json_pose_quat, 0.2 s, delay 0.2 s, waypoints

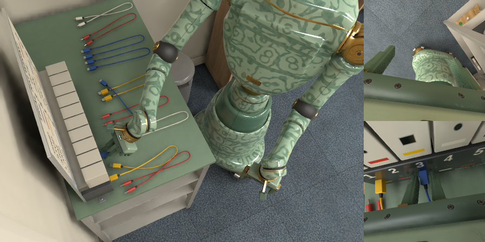R 651 -330 888, 57 -42 -71, -58 -81 1, 22. L 431 198 789, 0 0 -100, 0 -100 0, 110. Base. Camera 934 41 2041, -42 -16 -89, -50 87 8
{"right": {"position": [0.651, -0.330, 0.888], "rotation": [0.122, 0.880, -0.280, 0.364], "gripper": 0.022}, "left": {"position": [0.431, 0.198, 0.789], "rotation": [0.000, -1.000, 0.000, 0.001], "gripper": 0.110}, "base": [0.000, 0.000, 0.000]}

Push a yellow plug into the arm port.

{"right": {"position": [0.649, -0.328, 0.895], "rotation": [0.122, 0.880, -0.282, 0.362]}, "base": [0.000, 0.000, 0.001]}
